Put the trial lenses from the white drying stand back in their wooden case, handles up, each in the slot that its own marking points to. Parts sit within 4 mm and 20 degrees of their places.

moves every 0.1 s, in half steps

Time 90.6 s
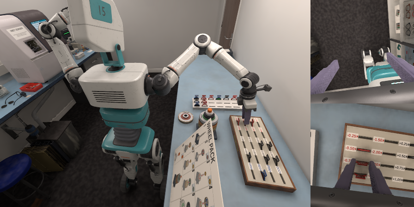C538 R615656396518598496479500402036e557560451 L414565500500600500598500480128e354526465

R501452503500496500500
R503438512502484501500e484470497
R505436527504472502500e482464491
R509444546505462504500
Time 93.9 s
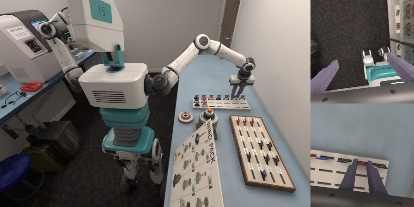C538 R625659456503598519599500483025e556561453 L414565500500600500598500480128e354526464

R500496500
R500476500
R500454500
R499434497500506500500
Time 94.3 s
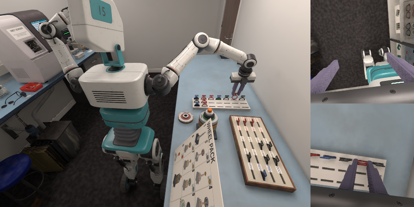C538 R625652456503598519599500483025e554558453 L414565500500600500598500480128e354526464

R501424494500514500500
R503428479500526500500
R505440458500538500500
R506458436500548500500
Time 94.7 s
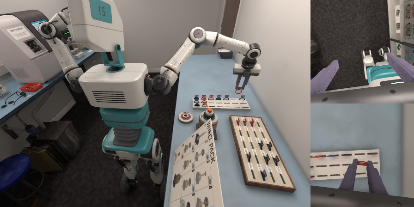C538 R626637449508598518592500460025e550552452 L414565500500600500598500480128e354526464

R510472420500552500500e499482484
R511482412499556502500
R511488410499560502500
R511492410500560500500
